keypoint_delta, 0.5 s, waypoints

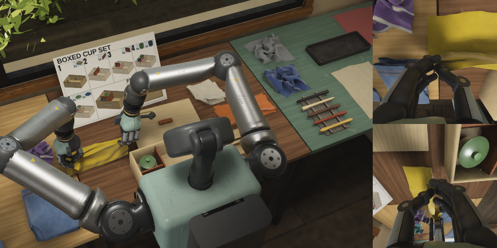R -149 1427 1053, -18 98 -11, 43 -2 -90, 0, tips 0 -10 144, 23 -2 145, 0 7 148, -23 1 145. L -342 1452 969, -2 100 0, 95 2 31, 0, tips 0 8 145, 23 3 145, 0 -9 149, -23 1 145. Base. Camera 1554, 4 78 62, 100 -5 0

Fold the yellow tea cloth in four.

R497512504t500505497i500500500m500492497r500500500 L500510500t500491496i500500500m500511496r500500500 B500500500
